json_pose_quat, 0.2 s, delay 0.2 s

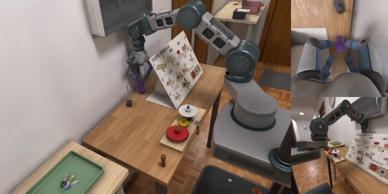R 659 -133 882, 4 -2 -100, 71 -70 4, 56, tips 0 -37 157, 37 0 158, 0 37 157, -37 0 158. Base. Camera 56 713 1500, 45 -66 -60, -85 -52 -7
{"arm": {"position": [0.659, -0.133, 0.882], "rotation": [0.016, 0.922, 0.387, 0.016], "gripper": 0.056, "thumb": [0.000, -0.037, 0.157], "index": [0.037, 0.000, 0.158], "middle": [0.000, 0.037, 0.157], "ring": [-0.037, 0.000, 0.158]}, "base": [0.000, 0.000, 0.000]}

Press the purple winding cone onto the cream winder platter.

{"arm": {"position": [0.658, -0.137, 0.881], "rotation": [0.003, 0.923, 0.385, 0.010], "thumb": [0.000, -0.038, 0.158], "middle": [0.000, 0.038, 0.158]}}
